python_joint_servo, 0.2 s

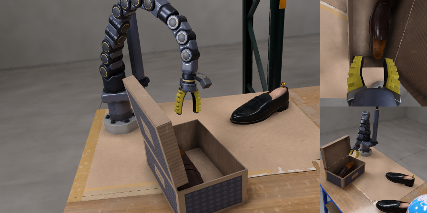R joints -45 11 -1 22 -16 19 -146, 350 278 233, 22 -14 -97, 34 -92 21, 46. Camera 1314 225 741, -89 -3 -45, 2 99 -11
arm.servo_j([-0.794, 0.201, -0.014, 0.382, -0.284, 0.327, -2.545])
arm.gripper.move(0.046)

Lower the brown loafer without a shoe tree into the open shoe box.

arm.servo_j([-0.795, 0.201, -0.013, 0.380, -0.283, 0.331, -2.547])
arm.gripper.move(0.044)
